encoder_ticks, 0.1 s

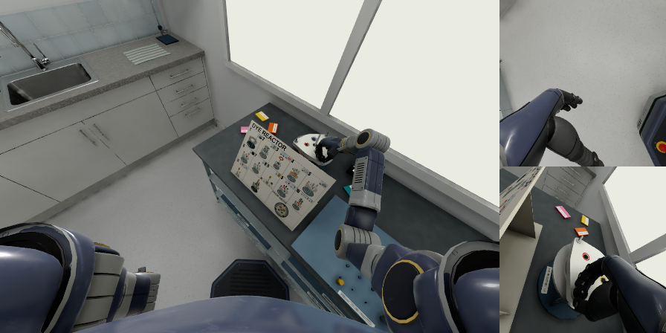R joints 28 31 -12 79 28 -79 -35, 569 -294 982, 0 0 -100, 93 37 0, 17, tips 14 32 124, 25 63 125, 6 64 125, -10 40 60, -21 40 54. L joints 96 17 0 23 -7 -35 -33, 29 468 594, -38 -44 -81, -38 -73 57, 96, tips 15 12 123, 21 -106 124, 4 -106 125, -13 -107 122, -28 -104 102. Torso joints 720. Base. Camera 104 4 1570, 57 2 -82, 4 -100 0
2365,2402,1914,2942,2370,1151,1645,17,14,32,124,25,63,125,6,64,125,-10,40,60,-21,40,54,3142,2241,2044,2305,1973,1655,1674,96,15,12,123,21,-106,124,4,-106,125,-13,-107,122,-28,-104,102,720,0,0,2048

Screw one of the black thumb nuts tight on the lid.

2291,2346,1920,3023,2134,1201,2013,2,17,56,115,22,49,120,6,53,120,-10,41,58,-21,40,53,3142,2242,2044,2305,1973,1655,1675,96,15,12,123,21,-106,124,4,-106,125,-13,-107,122,-28,-104,102,720,0,0,2048
